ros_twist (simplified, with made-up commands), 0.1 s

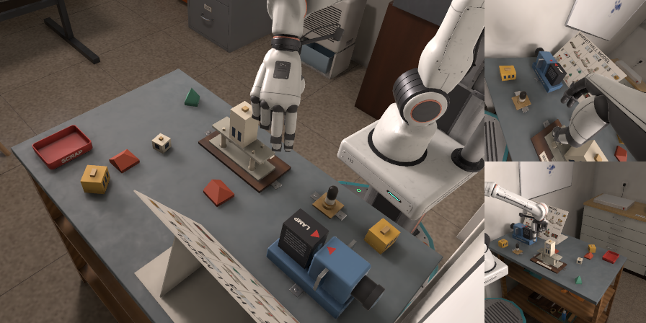R 419 -115 182, -6 7 -100, 76 65 0, 65, tips 21 23 176, 34 109 178, 9 109 178, -14 57 94, -30 55 85. Camera 964 373 849, -44 -52 -73, -80 60 6

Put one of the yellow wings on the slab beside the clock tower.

twist: {linear: {x: -0.056, y: 0.223, z: -0.060}, angular: {x: 0.07, y: 0.09, z: 0.64}}
gripper: {position: 0.065}
thumb: {thumb_x: 0.000, thumb_y: 0.000, thumb_z: 0.000}
index: {index_x: 0.000, index_y: 0.000, index_z: 0.000}
middle: {middle_x: 0.000, middle_y: 0.000, middle_z: 0.000}
ring: {ring_x: 0.000, ring_y: 0.000, ring_z: 0.000}
little: {little_x: 0.000, little_y: 0.000, little_z: 0.000}
